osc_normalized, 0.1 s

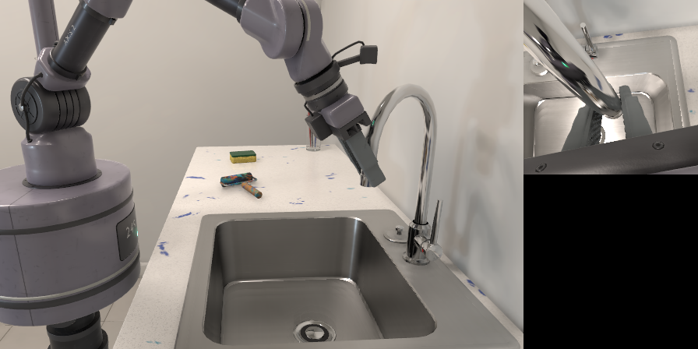R 630 -265 1134, 53 7 -85, 14 -99 0, 23. Camera 421 -885 1331, 5 95 -30, 100 -6 -1

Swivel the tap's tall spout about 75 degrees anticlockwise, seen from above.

[0.035, -0.039, 0.000, 0.001, -0.005, 0.028, 0.09]
